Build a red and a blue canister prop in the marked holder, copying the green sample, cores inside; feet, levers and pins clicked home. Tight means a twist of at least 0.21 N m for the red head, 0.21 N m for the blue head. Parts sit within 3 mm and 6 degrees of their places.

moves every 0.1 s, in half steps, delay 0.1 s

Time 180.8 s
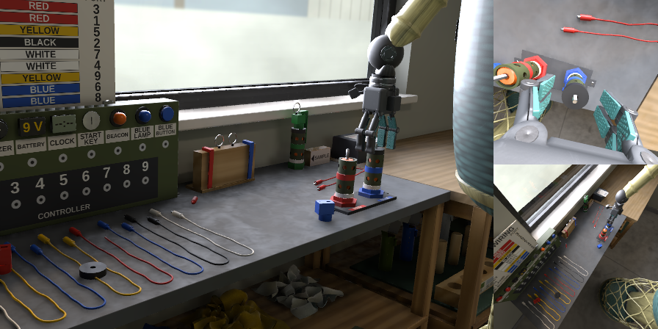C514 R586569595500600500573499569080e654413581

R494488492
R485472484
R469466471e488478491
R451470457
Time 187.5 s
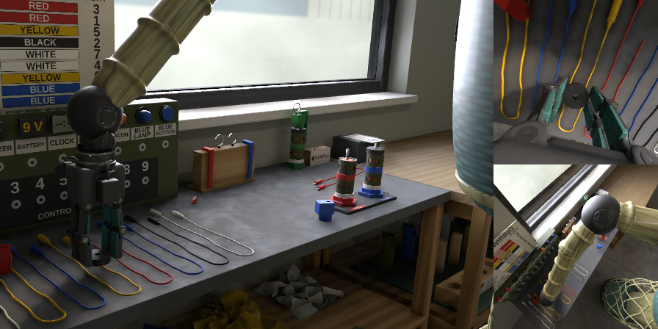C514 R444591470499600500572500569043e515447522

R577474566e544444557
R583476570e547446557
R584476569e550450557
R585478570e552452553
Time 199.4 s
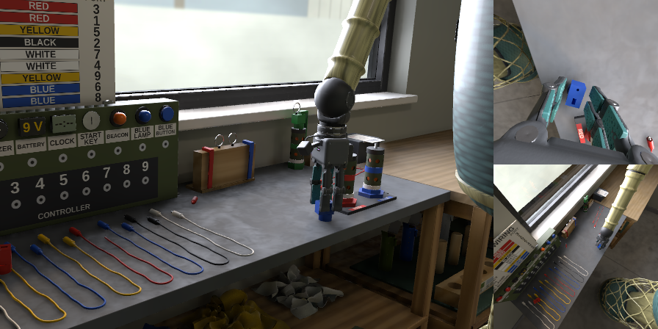C514 R549594548500600500474500596044e592430584

hold
R500500500
hold
hold
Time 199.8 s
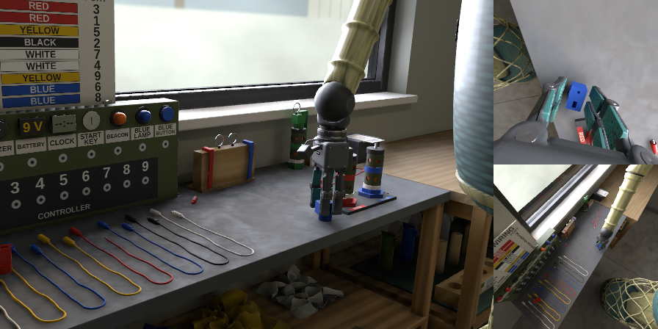C514 R549595548500600500474500596044e593431584

hold
R500498500500500500460
R500498500500500500460
R499500498500500500461
hold
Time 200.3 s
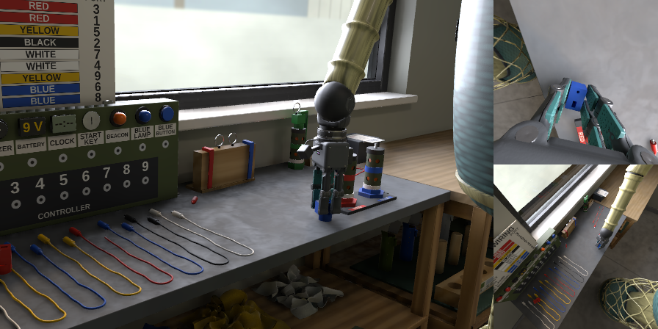C514 R549595548500600500474500596023e593431584

hold
hold
R502488499
R503468500500498500500
R506442508500492500500e525442486
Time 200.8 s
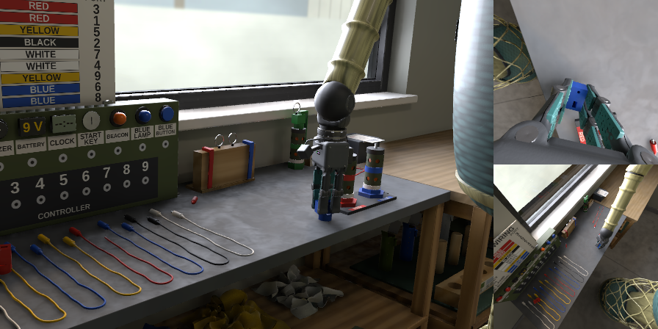C514 R549593548500600500474500596023e594428584

R516420518500480500500e536416477
R525406529500470500500e545400467
R531404537500466500500e556400464
R532408538500464497500e572416469
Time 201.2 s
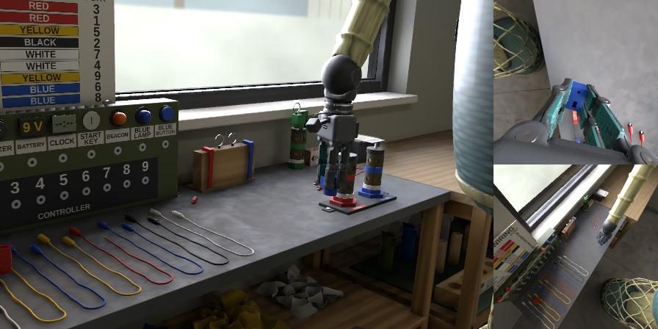C514 R553575553499600500458500591023e605408578

R534412540500462497500e590432475
R536426543500458497500e602456484
R540446548502454499500
R547470557500446500500
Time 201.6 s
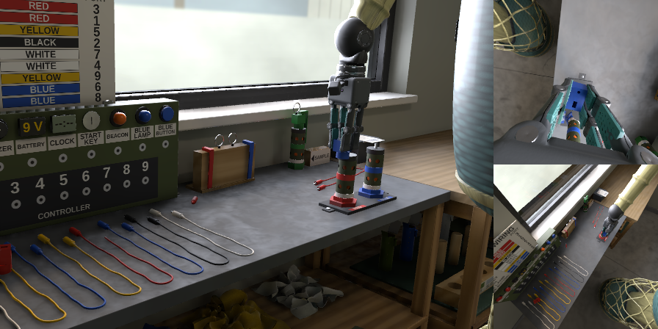C514 R561558562499600500433500574023e627398574

R553488568500436500500e607522510
R560498573502432499500e603532511
R562502573502430499500e596532506
R559502573502432499500e590534501
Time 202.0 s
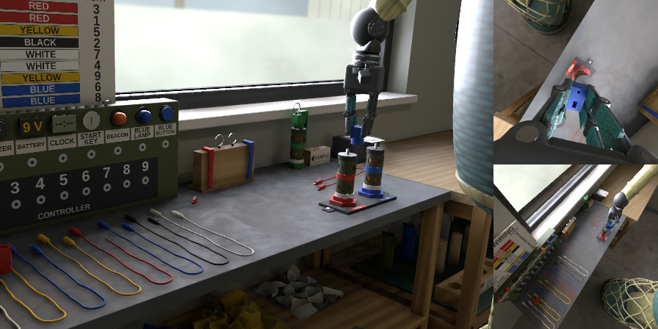C514 R573555578499600499406500534023e651404577

R553500565502436499500e577532498
R547498557503444498500e563526496
R536500543503460498500
R524502527502474499500
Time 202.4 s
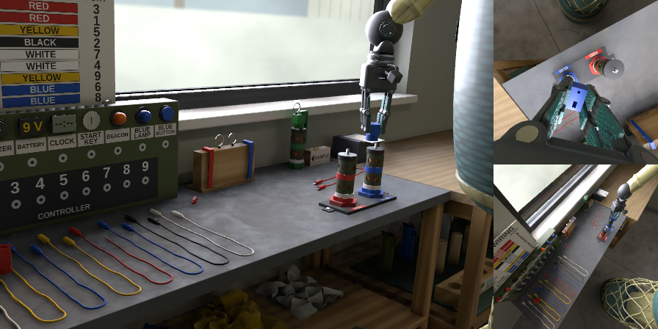C514 R584555591500600500400500490023e665410576

R510500513502486499500
hold
hold
hold
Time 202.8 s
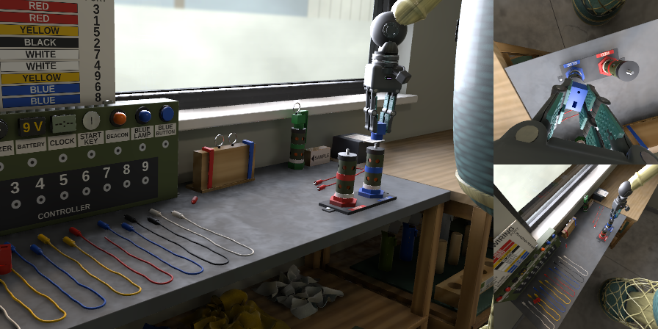C514 R586556594500600500402500481023e666410576

hold
R500500500
hold
hold
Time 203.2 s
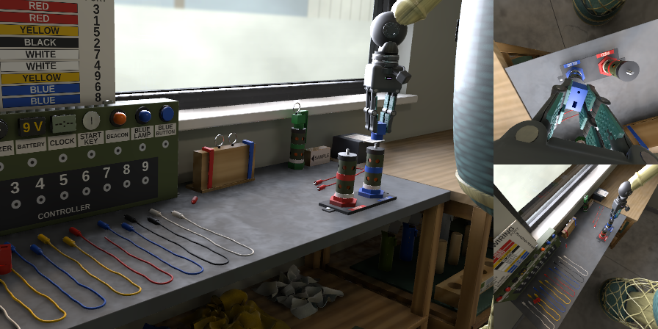C514 R586556594500600500402500481023e666411576

R499500498
R499508498
R500518500
R500518500
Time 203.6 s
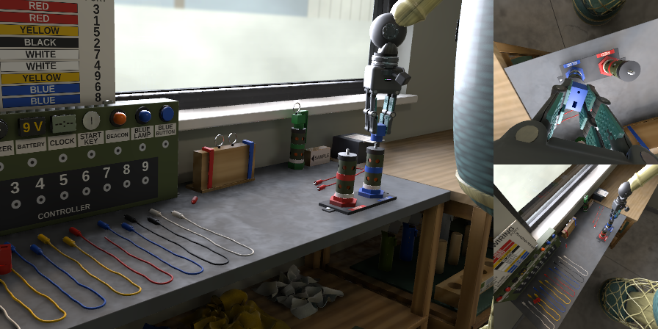C514 R586558594500600500402500482023e665412577

R500514500
R499512498
R499512498e502514506
R499506498e505512503
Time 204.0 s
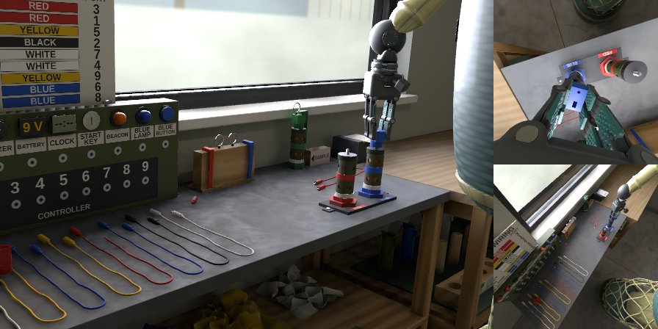C514 R586560594500600500402501481023e665413578

Re504506502
hold
hold
R499504498498540501500
